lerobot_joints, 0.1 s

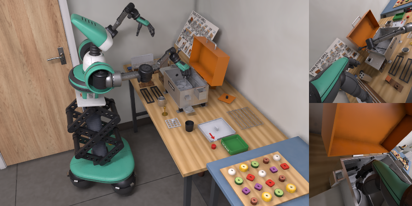R joints 92 -1 -78 45 36 -93 91, 694 -45 132, 6 -2 -100, 67 -74 5, 5, tips 14 35 124, 24 55 125, 6 55 125, -10 43 56, -22 41 51. L joints 101 55 -43 109 88 -102 26, 462 203 403, -1 0 -100, -91 42 1, 96, tips 15 12 123, 21 -106 124, 4 -106 125, -13 -107 122, -28 -104 102. Torso joints 205. Base. Camera -51 -1817 1265, 22 78 -58, 96 -29 -4
{"right_j1.pos": 92.5, "right_j2.pos": -1.1, "right_j3.pos": -77.5, "right_j4.pos": 45.1, "right_j5.pos": 35.7, "right_j6.pos": -92.9, "right_j7.pos": 90.8, "right_grip.pos": 5, "right_thumb_x.pos": 14.3, "right_thumb_y.pos": 34.8, "right_thumb_z.pos": 124.0, "right_index_x.pos": 24.3, "right_index_y.pos": 55.1, "right_index_z.pos": 125.3, "right_middle_x.pos": 6.1, "right_middle_y.pos": 54.9, "right_middle_z.pos": 124.9, "right_ring_x.pos": -10.1, "right_ring_y.pos": 42.6, "right_ring_z.pos": 55.8, "right_little_x.pos": -21.7, "right_little_y.pos": 41.4, "right_little_z.pos": 51.2, "left_j1.pos": 100.9, "left_j2.pos": 55.1, "left_j3.pos": -43.4, "left_j4.pos": 108.6, "left_j5.pos": 88.4, "left_j6.pos": -102.4, "left_j7.pos": 26.2, "left_grip.pos": 100, "left_thumb_x.pos": 15.1, "left_thumb_y.pos": 12.0, "left_thumb_z.pos": 123.1, "left_index_x.pos": 21.1, "left_index_y.pos": -105.7, "left_index_z.pos": 124.2, "left_middle_x.pos": 4.0, "left_middle_y.pos": -106.2, "left_middle_z.pos": 125.3, "left_ring_x.pos": -12.5, "left_ring_y.pos": -106.9, "left_ring_z.pos": 121.5, "left_little_x.pos": -28.1, "left_little_y.pos": -104.4, "left_little_z.pos": 102.2, "t1.pos": 204.7, "forward.pos": 0.0, "left.pos": 0.0, "turn_left.pos": 0.0}

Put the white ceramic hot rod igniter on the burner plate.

{"right_j1.pos": 92.3, "right_j2.pos": -1.4, "right_j3.pos": -77.5, "right_j4.pos": 44.6, "right_j5.pos": 35.6, "right_j6.pos": -92.6, "right_j7.pos": 90.8, "right_grip.pos": 0, "right_thumb_x.pos": 14.3, "right_thumb_y.pos": 41.8, "right_thumb_z.pos": 122.0, "right_index_x.pos": 23.4, "right_index_y.pos": 52.1, "right_index_z.pos": 124.3, "right_middle_x.pos": 6.1, "right_middle_y.pos": 50.9, "right_middle_z.pos": 122.9, "right_ring_x.pos": -10.6, "right_ring_y.pos": 42.1, "right_ring_z.pos": 56.1, "right_little_x.pos": -21.0, "right_little_y.pos": 40.5, "right_little_z.pos": 51.9, "left_j1.pos": 100.9, "left_j2.pos": 55.0, "left_j3.pos": -43.4, "left_j4.pos": 108.7, "left_j5.pos": 88.4, "left_j6.pos": -102.5, "left_j7.pos": 26.3, "left_grip.pos": 100, "left_thumb_x.pos": 15.1, "left_thumb_y.pos": 12.0, "left_thumb_z.pos": 123.1, "left_index_x.pos": 21.1, "left_index_y.pos": -105.7, "left_index_z.pos": 124.2, "left_middle_x.pos": 4.0, "left_middle_y.pos": -106.2, "left_middle_z.pos": 125.3, "left_ring_x.pos": -12.5, "left_ring_y.pos": -106.9, "left_ring_z.pos": 121.5, "left_little_x.pos": -28.1, "left_little_y.pos": -104.4, "left_little_z.pos": 102.2, "t1.pos": 204.7, "forward.pos": 0.0, "left.pos": 0.0, "turn_left.pos": 0.0}
